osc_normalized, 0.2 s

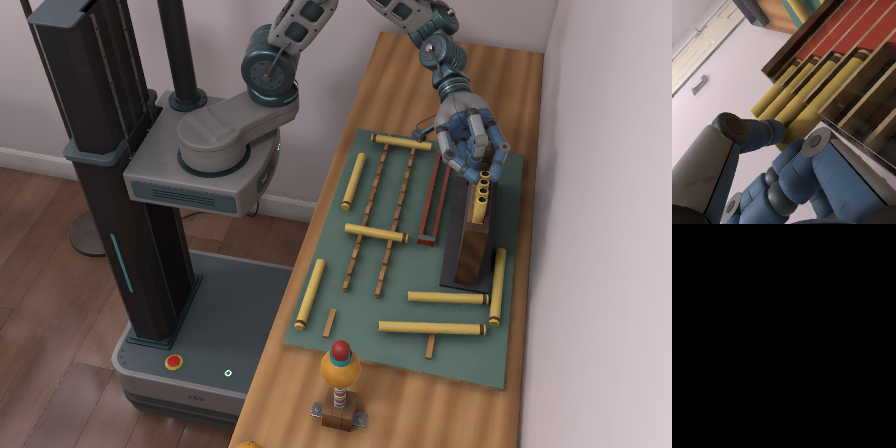R 615 -124 1046, 39 -87 -30, 91 41 0, 12, tips 0 -12 158, -23 0 94, 0 20 158, 17 0 122. Base. Camera 552 -1054 1877, -14 67 -73, 98 21 1

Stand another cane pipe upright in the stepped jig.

[0.000, 0.000, 0.000, 0.000, 0.000, 0.000, 0.66, 0.000, -0.117, 0.014, 0.000, 0.000, 0.000, 0.000, 0.121, 0.031, 0.000, 0.000, 0.000, 0.000, 0.000, 0.000]
